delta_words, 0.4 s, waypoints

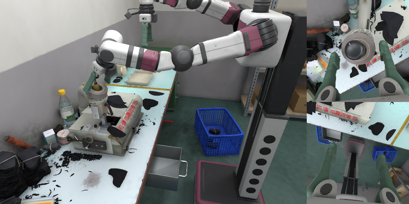R -31 222 946, 0 100 0, 21 0 98, 100. L -232 345 741, -43 87 25, 53 2 85, 100. Camera 1412, -1 50 86, 100 1 0

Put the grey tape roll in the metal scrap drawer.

R right 1 L left 9 down 23 away 5 tipaway 1
